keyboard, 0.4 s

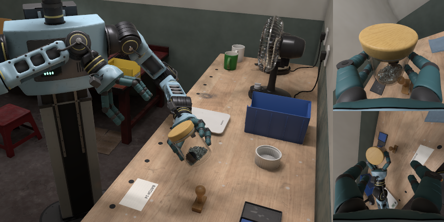R -92 429 789, 66 71 -25, -74 67 -5, 93, tips 18 -55 131, 19 54 131, -19 54 131, -19 -54 131. L 75 535 755, 10 5 -99, -83 56 -6, 70, tips 18 43 131, 19 -44 131, -19 -44 131, -19 43 131. Camera 1527, 0 49 87, 100 -1 0

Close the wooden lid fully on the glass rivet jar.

R> r1 x1 L> d79 f6 w4 k1 q11 j12 x15
